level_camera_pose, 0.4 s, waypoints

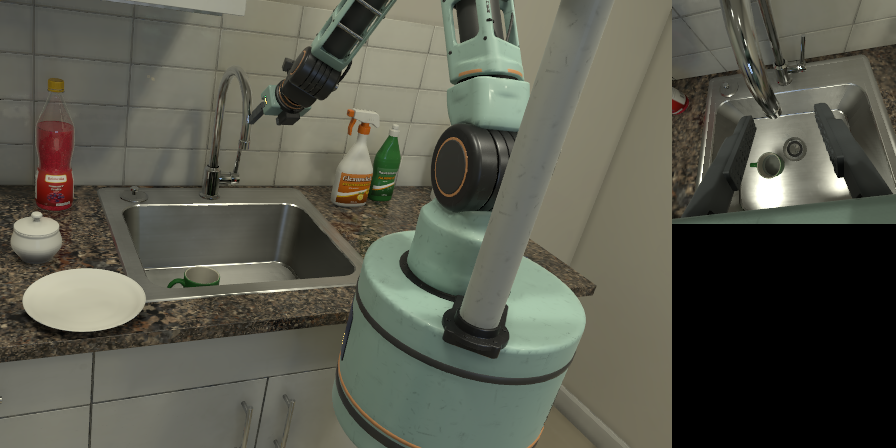R -77 392 1331, -37 65 66, 87 0 49, 53. Camera 1585, 8 41 91, 98 -19 0
R481598583463565566587500549053

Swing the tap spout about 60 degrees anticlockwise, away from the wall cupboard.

R471603592466564569590500544053
